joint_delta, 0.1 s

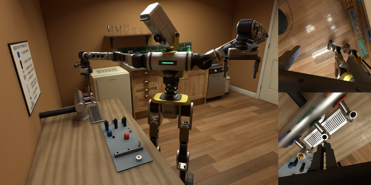R joints 89 125 -80 101 -88 99 -128, 145 -610 277, -1 0 -100, -97 -24 0, 7. L joints 1 118 19 108 123 -98 26, 330 374 423, 0 0 -100, 0 -100 0, 110. Torso joints 481. Base. Camera 1220 206 641, -88 -33 -34, -33 94 -5

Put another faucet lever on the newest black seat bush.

R510498489498493499500494 L500503502497503498499500 T498 B500500500
